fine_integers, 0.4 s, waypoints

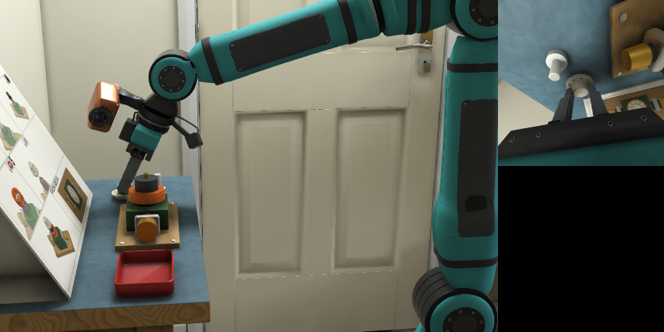R 685 118 910, 42 8 -90, -18 98 0, 28. Camera 245 1360 1344, 16 -94 -30, -99 -16 0
68537,11755,90987,-2500,26854,582,2843

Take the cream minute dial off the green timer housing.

68505,11752,90376,-2507,26866,585,4843
